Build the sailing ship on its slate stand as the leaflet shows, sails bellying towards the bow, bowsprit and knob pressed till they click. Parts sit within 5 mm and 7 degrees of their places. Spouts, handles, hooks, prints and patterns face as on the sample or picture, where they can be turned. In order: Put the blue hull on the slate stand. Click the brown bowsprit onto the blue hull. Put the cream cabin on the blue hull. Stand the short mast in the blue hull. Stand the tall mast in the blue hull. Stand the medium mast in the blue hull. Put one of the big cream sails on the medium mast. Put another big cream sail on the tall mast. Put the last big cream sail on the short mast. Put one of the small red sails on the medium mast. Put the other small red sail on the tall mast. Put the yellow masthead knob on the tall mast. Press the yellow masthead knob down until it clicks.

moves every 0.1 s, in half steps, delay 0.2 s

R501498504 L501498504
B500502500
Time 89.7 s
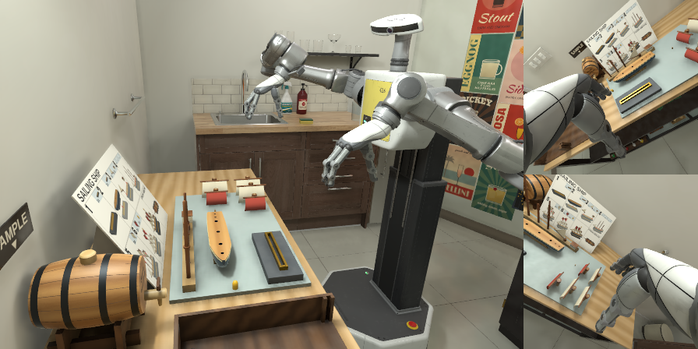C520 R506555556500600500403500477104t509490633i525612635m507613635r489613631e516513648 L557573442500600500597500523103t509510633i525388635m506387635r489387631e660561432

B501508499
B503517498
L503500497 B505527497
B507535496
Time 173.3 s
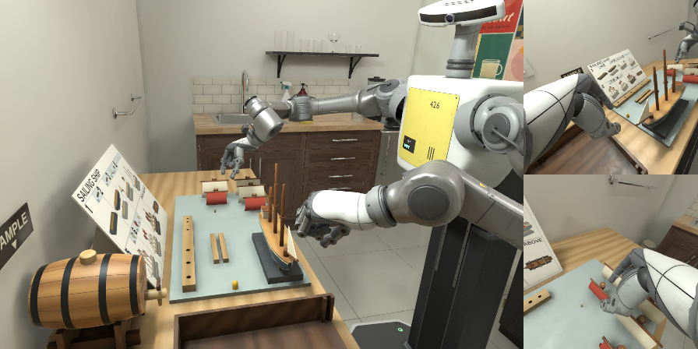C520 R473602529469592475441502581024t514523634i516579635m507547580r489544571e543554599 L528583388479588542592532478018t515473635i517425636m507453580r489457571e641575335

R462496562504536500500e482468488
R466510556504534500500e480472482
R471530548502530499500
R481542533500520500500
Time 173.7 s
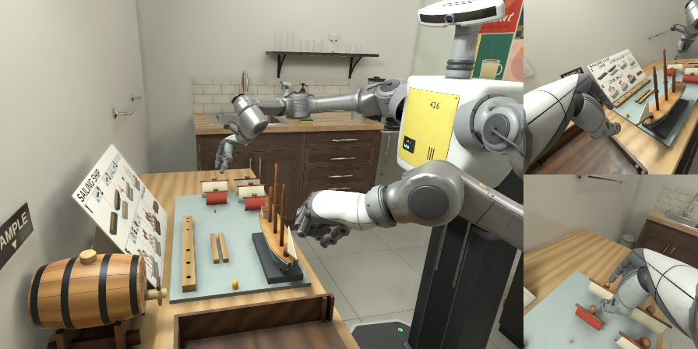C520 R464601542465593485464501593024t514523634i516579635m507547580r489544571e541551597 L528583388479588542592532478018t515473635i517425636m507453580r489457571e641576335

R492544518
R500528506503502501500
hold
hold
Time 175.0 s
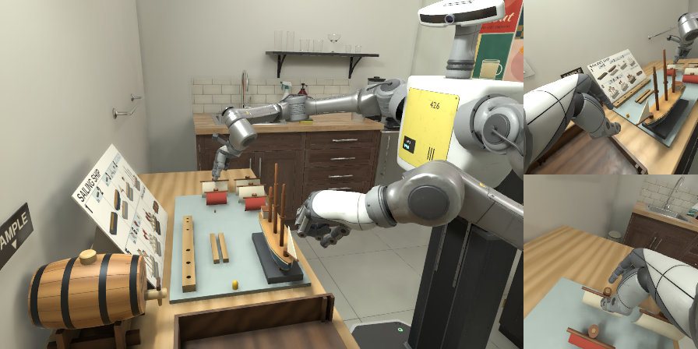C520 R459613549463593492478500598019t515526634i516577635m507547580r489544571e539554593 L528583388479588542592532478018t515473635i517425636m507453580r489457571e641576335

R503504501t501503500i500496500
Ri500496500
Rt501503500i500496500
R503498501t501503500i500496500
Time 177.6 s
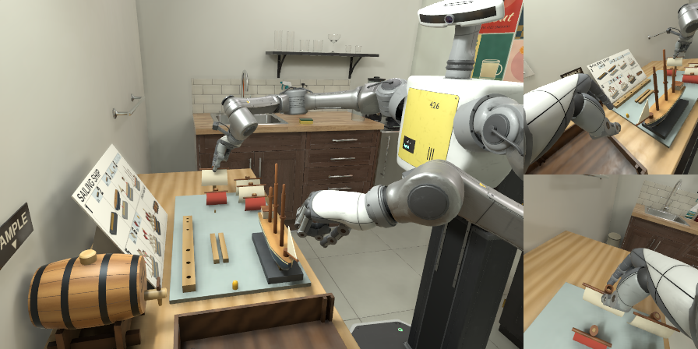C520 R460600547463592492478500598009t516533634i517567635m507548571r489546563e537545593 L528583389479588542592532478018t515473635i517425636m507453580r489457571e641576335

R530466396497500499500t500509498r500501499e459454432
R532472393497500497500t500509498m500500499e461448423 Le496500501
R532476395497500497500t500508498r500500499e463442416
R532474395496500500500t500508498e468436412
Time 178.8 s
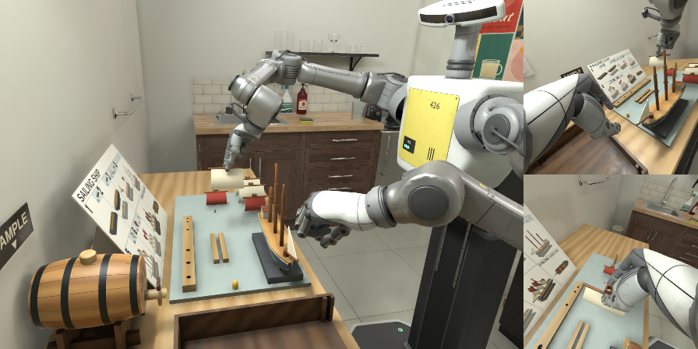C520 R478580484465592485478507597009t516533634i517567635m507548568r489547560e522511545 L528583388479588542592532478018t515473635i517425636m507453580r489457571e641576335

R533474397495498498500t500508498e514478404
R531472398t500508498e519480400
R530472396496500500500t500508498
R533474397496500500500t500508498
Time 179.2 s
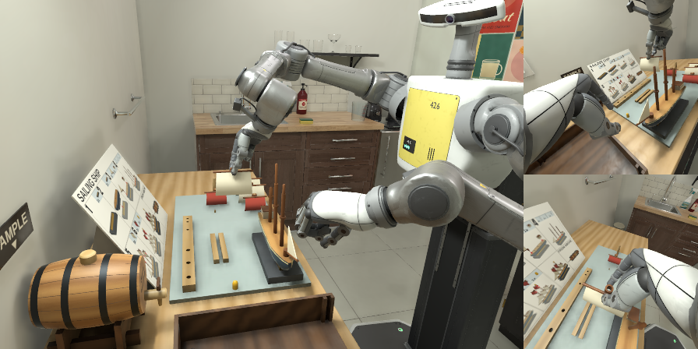C520 R485575462466592483478510597009t516533634i517567635m507548568r489547560e524506525 L528583388479588542592532478018t515473635i517425636m507453580r489457571e641576335

R534476401496498500500t500508498
R545478412496498500500t500508498e535492418
R557482431t500508498e536482432
R567486463496500501500t500508498e525480460
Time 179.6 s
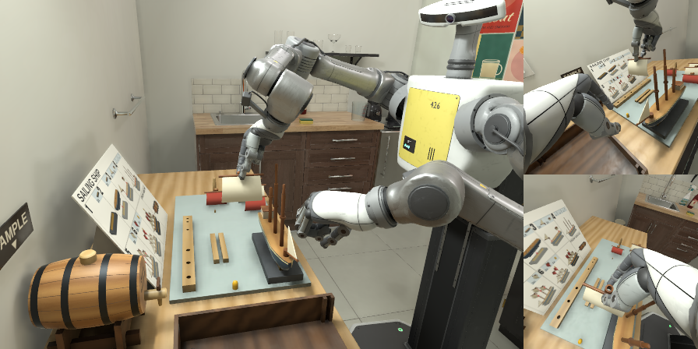C520 R491570440466592481478512597009t516533634i517567635m507548568r489547560e530504506 L528583388479588542592532478018t515473635i517425636m507453580r489457571e641576335

R573494489t500508498e517476483
R569500506t500508498e514472492
R563502512t500509498
R554504513t500509498
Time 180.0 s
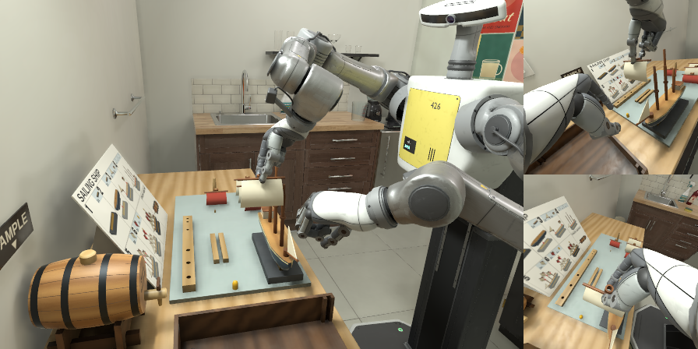C520 R505568430466592479478514597009t516533634i517567635m507548568r489547560e536499497 L528583388479588542592532478018t515473635i517425636m507453580r489457571e641576335

R544506513t500508498
R526502511t500508498
Rt500508498
Rt500508498
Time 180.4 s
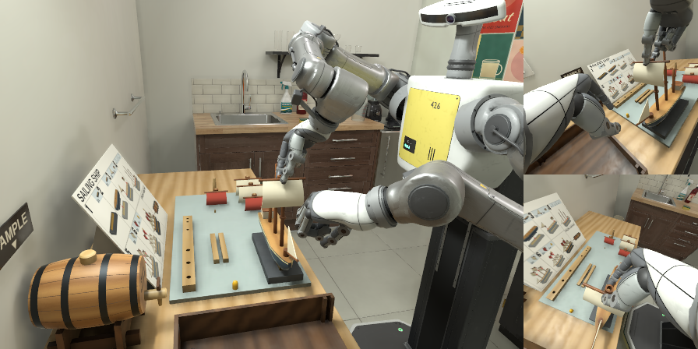C520 R516569431466591479478514596009t516533634i517567635m507548568r489547560e537496497 L528583388479588542592532478018t515473635i517425636m507453580r489457571e641576335

Rt500508498
Rt500509498
Rt500509498
Rt500509498
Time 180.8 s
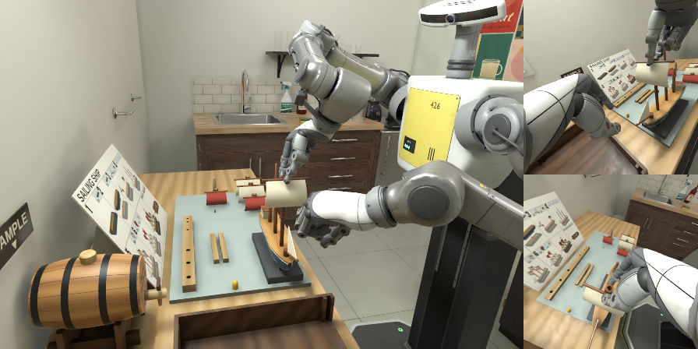C520 R517569432466592479478514596009t516533634i517567635m507548568r489547560e537496498 L528583388479588542592532478018t515473635i517425636m507453580r489457571e641576335

Rt500508498
Rt500508498
Rt500508498
Rt500509498
R501500504t500509498
Rt500509498
Rt500509497
Rt500509497
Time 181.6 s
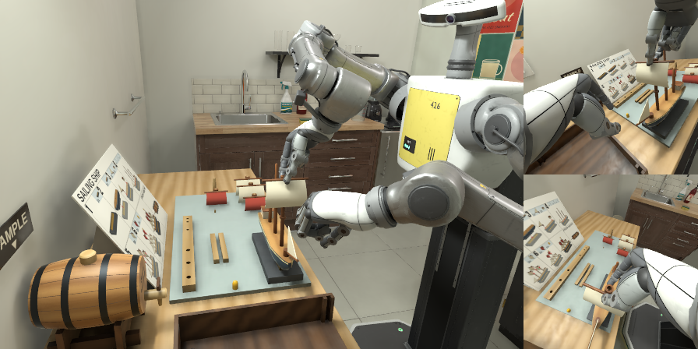C520 R517569432466592479478514596009t516533634i517567635m507548568r489547560e537496498 L528583388479588542592532478018t515473635i517425636m507453580r489457571e641576335

Rt499508497
R503498503500498500500t499508498
R501502504498494501500t499508498
R501506504496494501500t499509498
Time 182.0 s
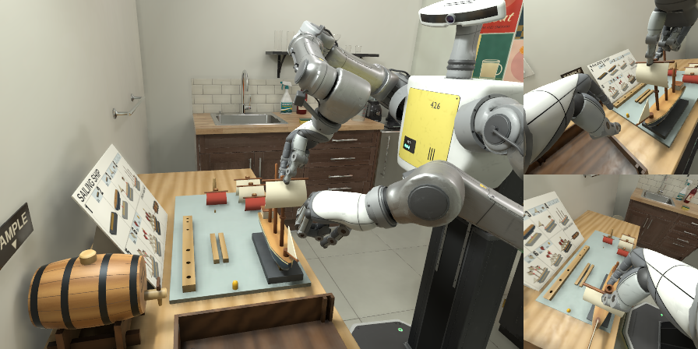C520 R517569432466592479478514596008t516533634i517567635m507548568r489547560e537496498 L528583388479588542592532478018t515473635i517425636m507453580r489457571e641576335

R502508506t499509498
R502512506496498500500t499509498
R502518506493500498500t499509498
R502520506t499509498
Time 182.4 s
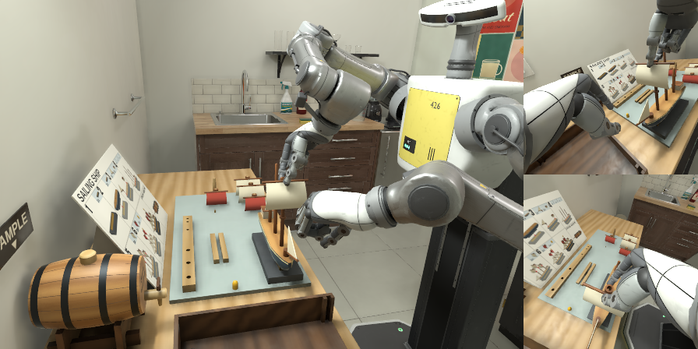C520 R517570432467591476475515596009t516533634i517567635m507548568r489547560e536496499 L528583388479588542592532478018t515473635i517425636m507453580r489457571e641576335

R501516504496500500500t499509498
R503514503t499509497
R501512504t499509497
R501510504t499509497
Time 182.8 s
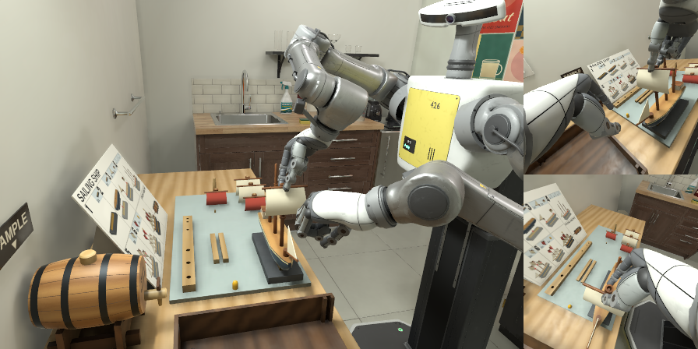C520 R517575433467591473475519595009t516533634i517567635m507548568r489547560e534498500 L528583388479588542592532478018t515473635i517425636m507453580r489457571e641576335

R501510504t499509498
R503508503t499509498
Rt499509498
Rt499509498
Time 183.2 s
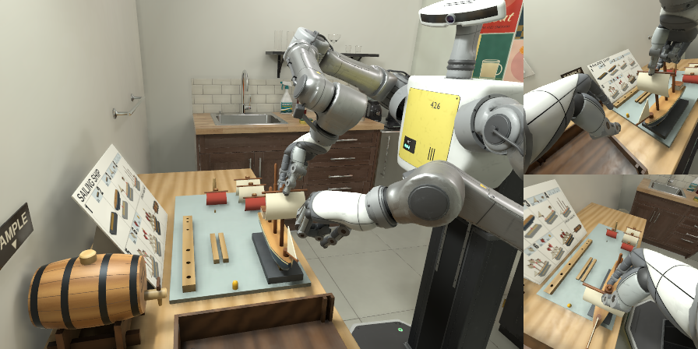C520 R517577433467591473475519595008t516533634i517567635m507548568r489547560e534500500 L528583388479588542592532478018t515473635i517425636m507453580r489457571e641576335

R501498502t499509497
Rt499509497
Rt499509497
Rt499509498
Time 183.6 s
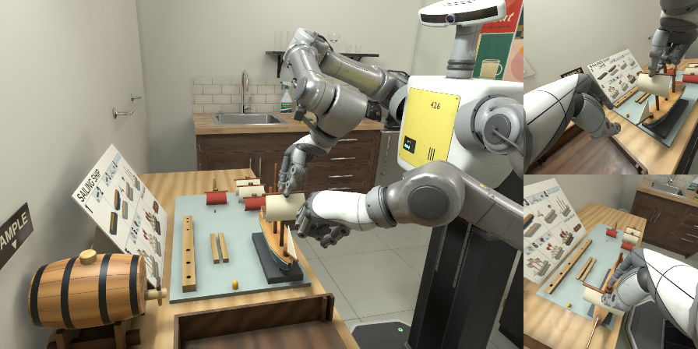C520 R517578433467590473475519595008t516533634i517567635m507548568r489547560e534500500 L528583388479588542592532478018t515473635i517425636m507453580r489457571e641576335

Rt499509498
Rt499509498
R503500503503500501500t499509498
R503502501509500501500t499509498
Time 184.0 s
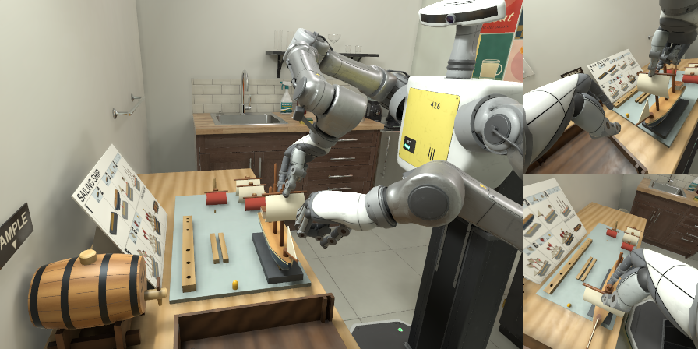C520 R517578433467590473475519595008t516533634i517567635m507548568r489547560e534500500 L528583388479588542592532478018t515473635i517425636m507453580r489457571e641576335

R504506499514500503500t499509497
R505510496519500505500t499509497
R505520496519500505500t499509497
R504534499514502503500t499508498
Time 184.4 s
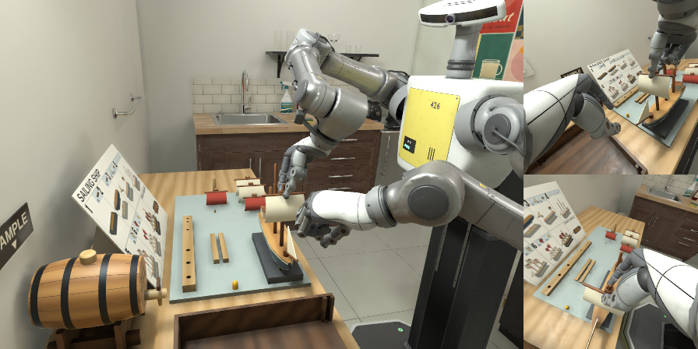C520 R517579433467592478474514596008t516533634i517567635m507548568r489547560e535501497 L528583388479588542592532478018t515473635i517425636m507453580r489457571e641576335

R503544501507500502500t499508498
R501546504503500503500t499508498
R503536501505500502500t499509498
R504522500509500501500t499509498
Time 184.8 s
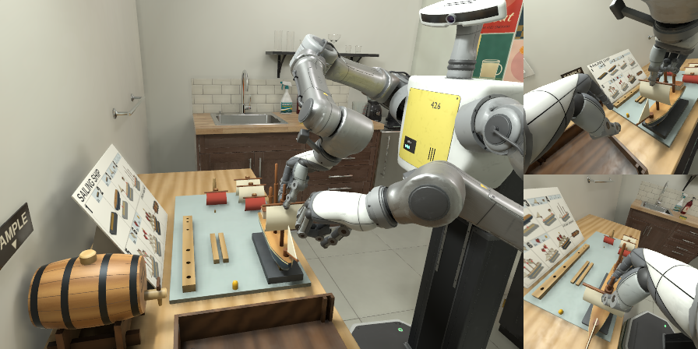C520 R517586432464593488475503597009t516533634i517567635m507548568r489547560e537506490 L528583388479588542592532478018t515473635i517425636m507453580r489457571e641576335

R504510500509500501500t499509498
R503502501t499509498
Rt499509498
Rt499509498
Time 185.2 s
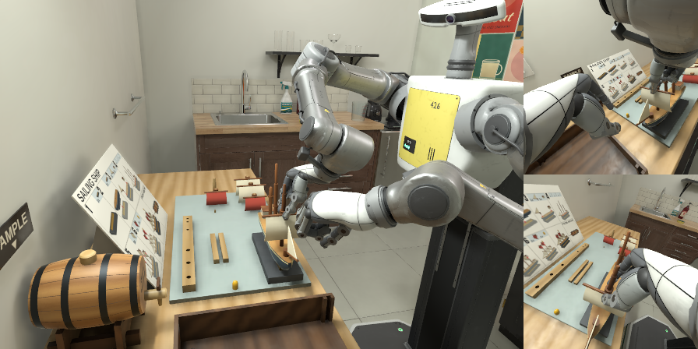C520 R517591432463593493475498597009t516533634i517567635m507548568r489547560e539510486 L528583388479588542592532478018t515473635i517425636m507453580r489457571e641576335

Rt499509497
Rt499509497
Rt499509497
Rt499509498
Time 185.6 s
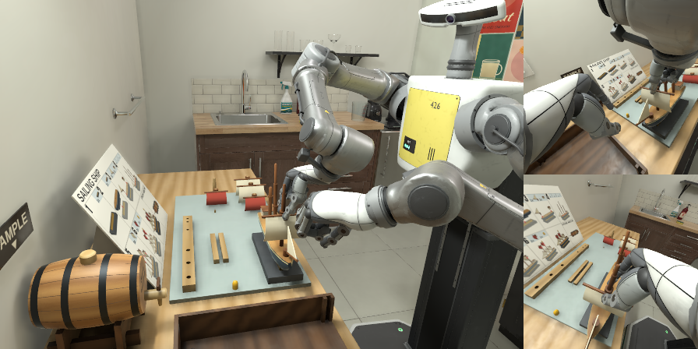C520 R517592432463593493475497597009t516533634i517567635m507548568r489547560e539510486 L528583388479588542592532478018t515473635i517425636m507453580r489457571e641576335

Rt499508498
Rt499504499i500496499
R501500504t500500499i500501500
Rt500499500
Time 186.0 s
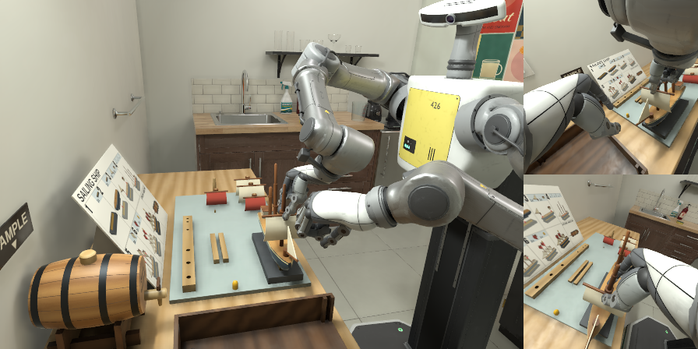C520 R517591432463593493475497597009t516533634i517567635m507548568r489547560e539510486 L528583388479588542592532478018t515473635i517425636m507453580r489457571e641576335

R501496502
R503488503t500499500i500501500
R506480504
R508472503t499495500i500505500m500500502r500499502
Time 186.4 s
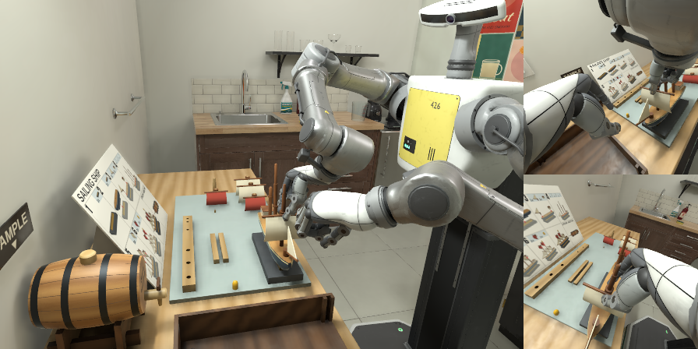C520 R517592432463593493475497597011t515531634i517569635m507548568r489547560e539510486 L528583388479588542592532478018t515473635i517425636m507453580r489457571e641576335

R510466503t499492500i500509500m500500504r500498505
R508470503m500500506r500497507
R506482504m499500506r500498507
Rm499500506r500499506
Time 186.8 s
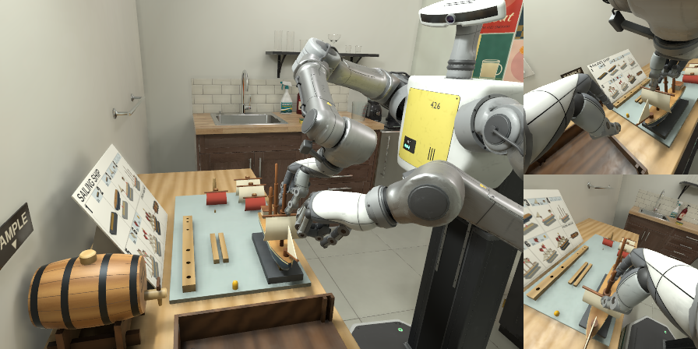C520 R518587432463593493475497597017t515527634i517574635m507548570r489545562e539507487 L528583388479588542592532478018t515473635i517425636m507453580r489457571e641576335

Rm500499505
Rm500500502
R508494503m500500502r500500501e507492495
R522484507m500500502e514474492
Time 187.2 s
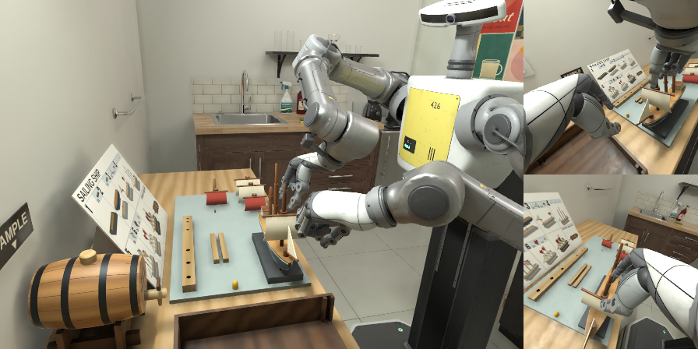C520 R519585432463593493475497597024t514523634i517579635m507548577r489543570e539505487 L528583388479588542592532478018t515473635i517425636m507453580r489457571e641576335

R538474520e513460501
R549468537
R534478560
R503498585
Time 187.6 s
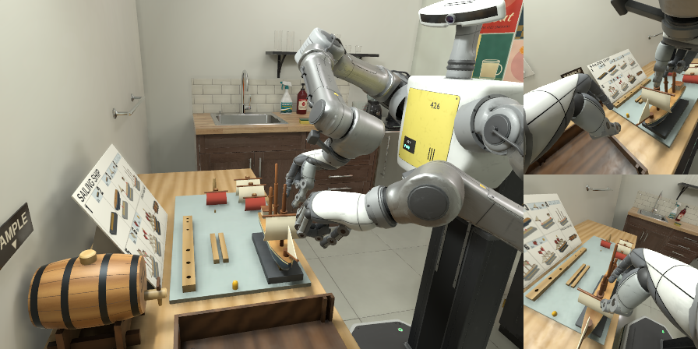C520 R522582434463593493474497597024t514523634i517579635m507547580r489543571e541500487 L528583388479588542592532478018t515473635i517425636m507453580r489457571e641576335

R477514601499502498500
R468520607
R468522607
R471520603500502500500
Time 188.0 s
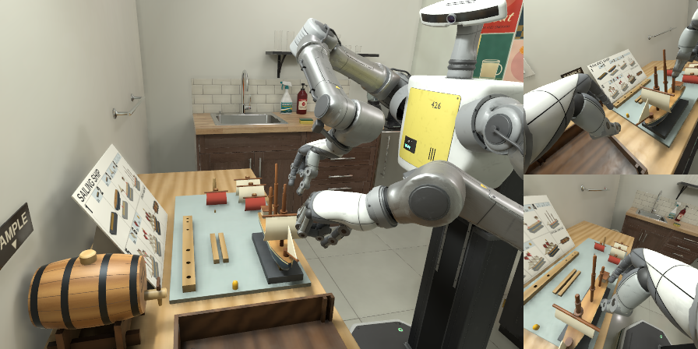C520 R524581449463592492474498597024t514523634i517579635m507547580r489543571e536495499 L528583388479588542592532478018t515473635i517425636m507453580r489457571e641576335

R471520603
R471518603
R470520604500502500500
R470520604e491498583
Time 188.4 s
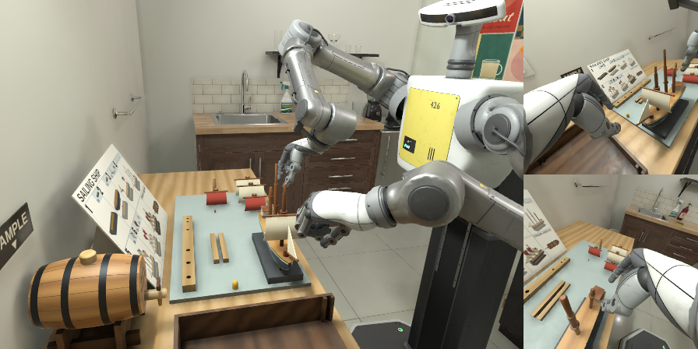C520 R517585470463592492475499597024t514523634i517579635m507547580r489543571e530494517 L528583388479588542592532478018t515473635i517425636m507453580r489457571e641576335

R471520603500502500500
R471518603
R471518603502504499500
R471520601
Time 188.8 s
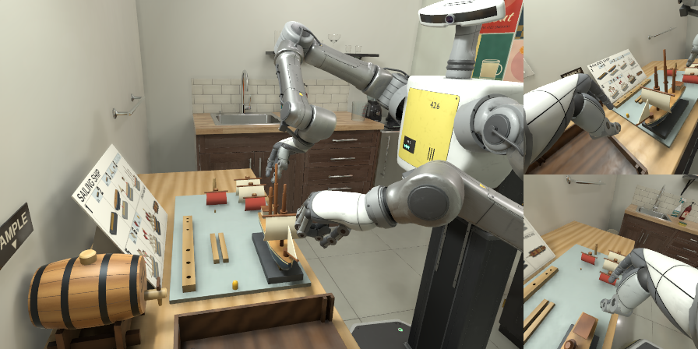C520 R510590491463592491476499597024t514523634i517579635m507547580r489543571e528493536 L528583388479588542592532478018t515473635i517425636m507453580r489457571e641576335

R471520601500502500500e507518596
R470520604e514516596
R470520606
R471520603500502500500
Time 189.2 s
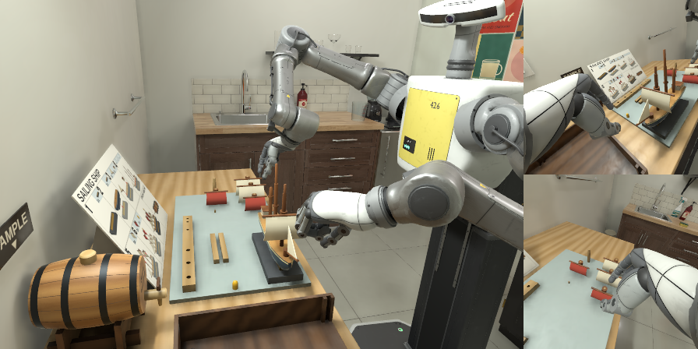C520 R503595512463593492477499597024t514523634i517579635m507547580r489543571e528495555 L528583388479588542592532478018t515473635i517425636m507453580r489457571e641576335

R475530589
R481546572
R487554550
R493548526
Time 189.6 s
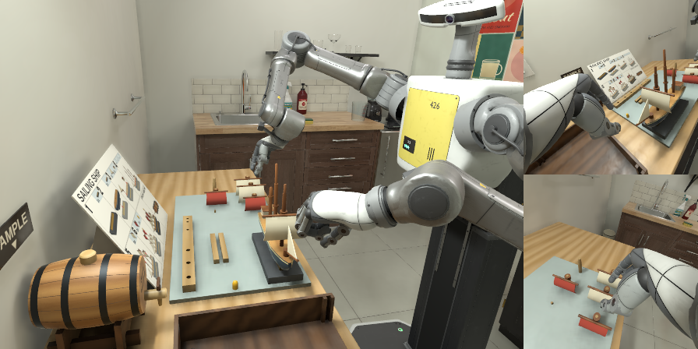C520 R497600533464593492478500598024t514523634i517579635m507547580r489543571e533498573 L528583388479588542592532478018t515473635i517425636m507453580r489457571e641576335

R499532509
R503514501
hold
hold
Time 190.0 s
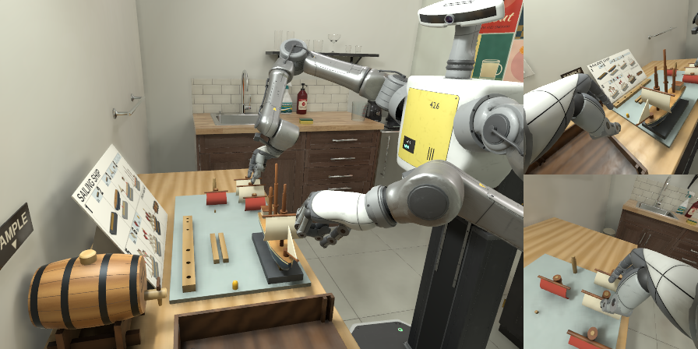C520 R495610540464593492478500598024t514523634i517579635m507547580r489543571e532504576 L528583388479588542592532478018t515473635i517425636m507453580r489457571e641576335

hold
hold
hold
R501508502t500501500i499498500
R501518502t501504500i500495500
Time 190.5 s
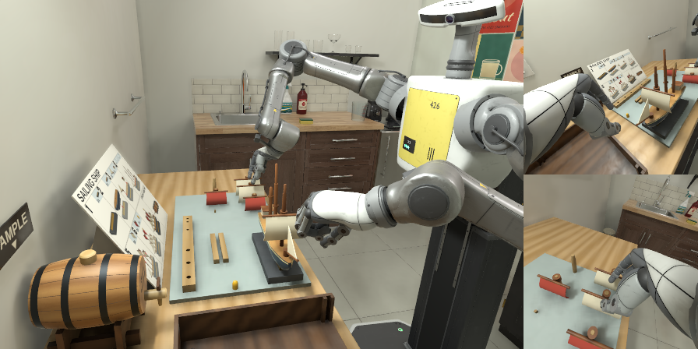C520 R495610539463593492478500598024t514523634i517579635m507547580r489543571e532505576 L528583388479588542592532478018t515473635i517425636m507453580r489457571e641576335

R503524501i500495500
R503522501498500501500i500495500
R503514501t501503501i500495500
Ri500495500
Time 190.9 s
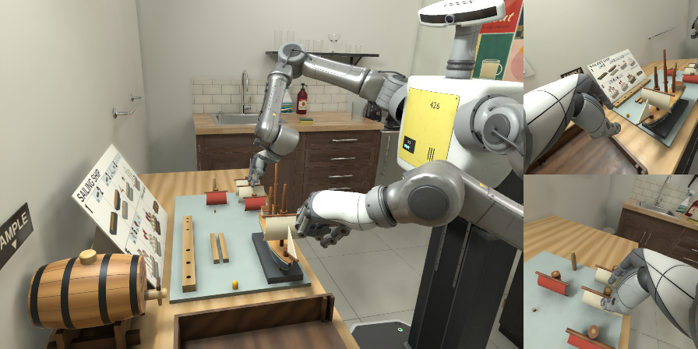C520 R495614539463593492478500598018t515527634i517574636m507547580r489543571e530507575 L528583388479588542592532478018t515473635i517425636m507453580r489457571e641576335

Rt501503500i500495500
Rt501505500i500494500
Rt501505500i500494500
Ri500499500
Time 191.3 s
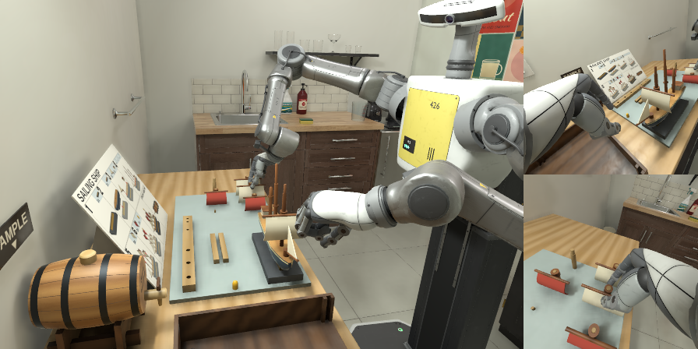C520 R495615539463593492478500598012t515530634i517569636m507547580r489543571e530508575 L528583388479588542592532478018t515473635i517425636m507453580r489457571e641576335

Rt500503499i501495498
Rt500507498i501490497m500500497r500500497
Rt500508497
Rt501509497i502489497m500500496r500500497
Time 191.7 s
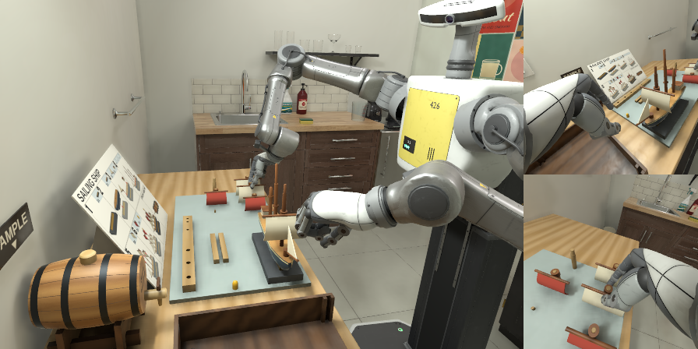C520 R495615539463593492478500598010t515531635i517567636m507548580r489543571e530508575 L528583388479588542592532478018t515473635i517425636m507453580r489457571e641576335

R503496501t501509498m500500497r500500497
R503486501t501509498m500500497r500500497e501490497
R501474502t500509498i501490497m500500497r500500497e506480498
R501464502t501509498m500500497r500501497
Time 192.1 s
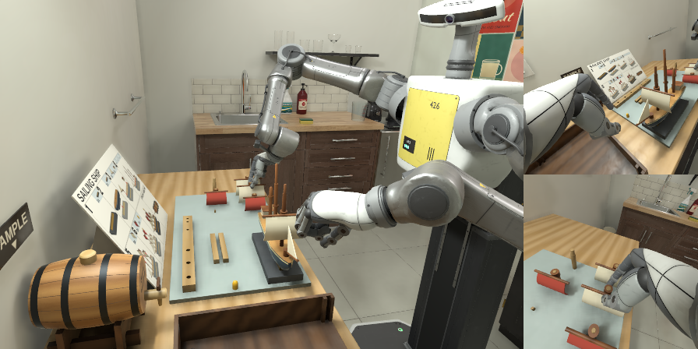C520 R495615539463593492478500598009t515532634i517566636m507548576r489543567e530508575 L528583388479588542592532478018t515473635i517425636m507453580r489457571e641576335

R502456499
R504438494t500509498m500500497r500501497
R505422485
R509416467499500498500t501509498m500500497r500501498
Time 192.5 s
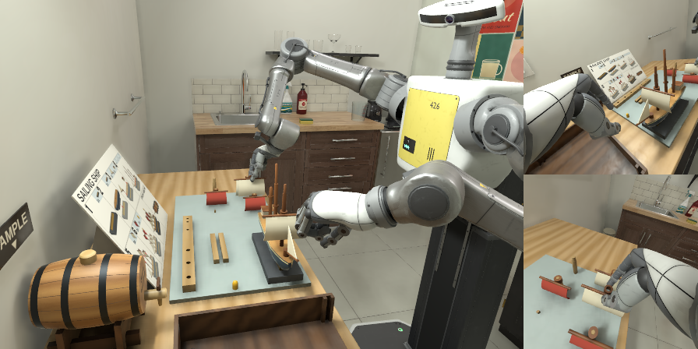C520 R495607539463593491478500598009t515531634i517566636m507548572r489544564e532503576 L528583388479588542592532478018t515473635i517425636m507453580r489457571e641576335

R511420446497500499500
R514430426497500499500t501510498m500501497r500501499e497462454
R518440414496500500500e491464439
R518444407495500498500e489472433
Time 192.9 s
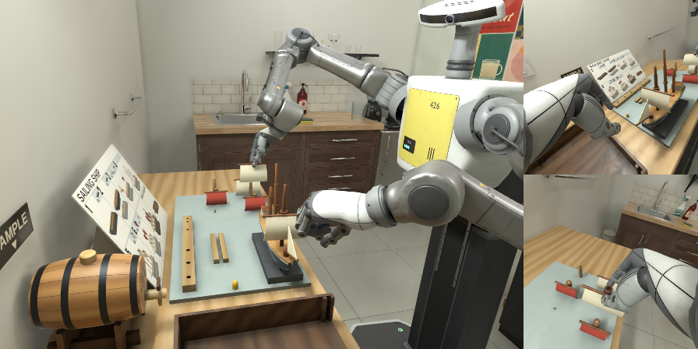C520 R497590530464593490478502598009t515531634i517566636m507548569r489545561e536493576 L528583388479588542592532478018t515473635i517425636m507453580r489457571e641576335

R520444407495500498500
R520444408
R520444408496500500500
R518444409496500500500
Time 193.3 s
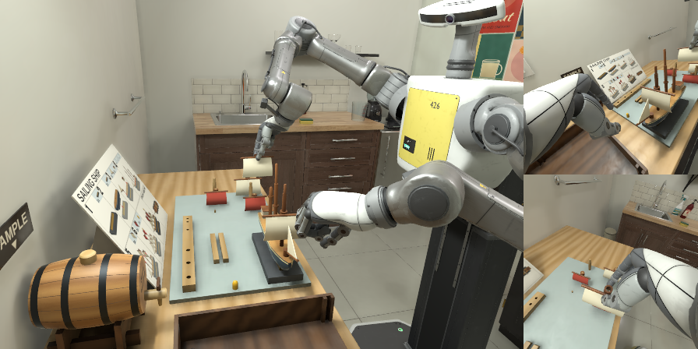C520 R500578511465593488479504598010t515531634i517566636m507549567r489546561e534486563 L528583388479588542592532478018t515473635i517425636m507453580r489457571e641576335

R518444409493500498500
R518444409
R520444408495500498500e507478429
R518444409496500500500e510478427
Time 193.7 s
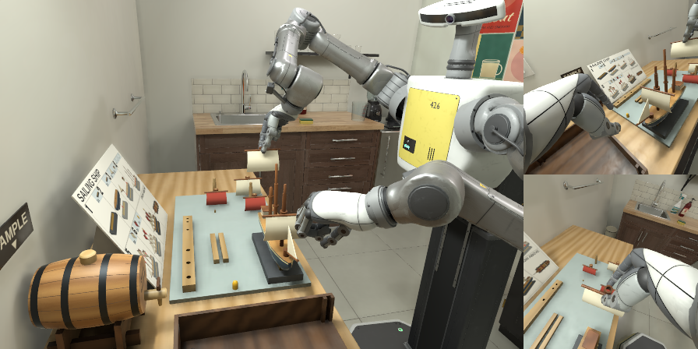C520 R504567491465593485479508597010t515531634i517566636m507549567r489546561e534482549 L528583388479588542592532478018t515473635i517425636m507453580r489457571e641576335

R518444409494500500500e511482429
R520444408494500500500e513486428
R518446409495500498500e515488428
R519448411495500498500
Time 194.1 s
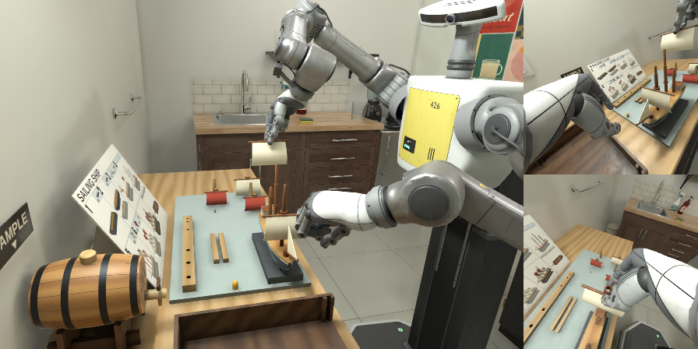C520 R508555471466593483480510597010t515531634i517566636m507549567r489546561e536477534 L528583388479588542592532478018t515473635i517425636m507453580r489457571e641576335

R518458414
R515494438496498501500
R510532464496498501500
R504554488
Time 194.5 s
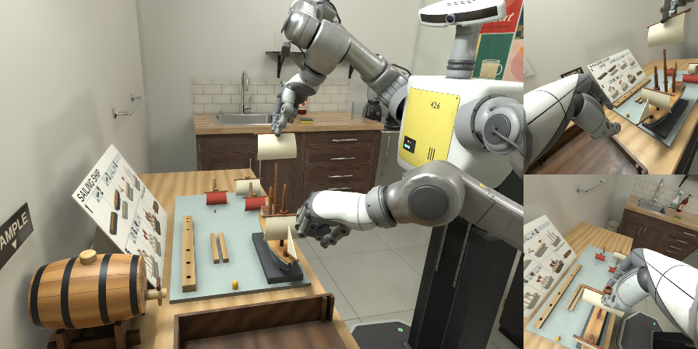C520 R512546452467593481480513597010t515531634i517566636m507549567r489546561e540475519 L528583388479588542592532478018t515473635i517425636m507453580r489457571e641576335

R502558499
R503550501
R504542500
R504524500
